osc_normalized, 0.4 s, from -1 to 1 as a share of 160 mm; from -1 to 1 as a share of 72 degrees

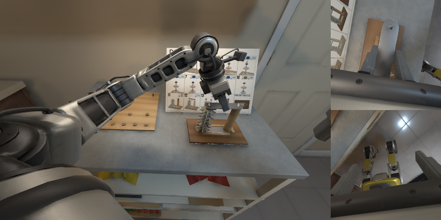R 319 -121 288, 0 0 -100, 0 -100 0, 110. L 510 82 151, 27 -42 -87, -85 -53 0, 31. Base. Head 35 40. Camera 110 49 413, 63 44 -64, 57 -82 0

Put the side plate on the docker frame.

[0.000, 0.000, 0.000, 0.000, 0.000, 0.000, -1.00, 0.000, 0.000, -0.006, 0.000, 0.000, 0.000, 0.16, 0.000, 0.000, 0.000, 0.000, 0.000]
